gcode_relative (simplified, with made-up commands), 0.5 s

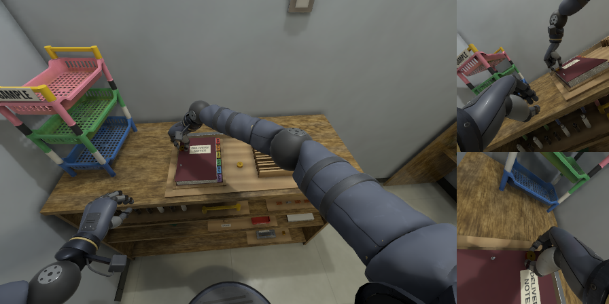R 661 108 63, 0 0 -100, 54 84 0, 10, tips 15 29 125, 17 63 126, 7 45 70, -10 42 61, -22 40 55. L 406 248 102, 55 -14 -82, -83 4 -56, 8, tips 15 -35 124, 21 -58 126, 4 -58 125, -12 -59 122, -28 -61 109. Base. Head -8 48. Camera 128 -10 612, 66 -9 -75, -13 -99 0

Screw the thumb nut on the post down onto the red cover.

T1 G91 G1 X0.0 Y0.0 Z0.0 A0.0 B0.0 C0.0 S14.0
T1 M100 (thumb) -15.7 -19.1 4.2
T1 M100 (index) 8.6 17.3 4.1
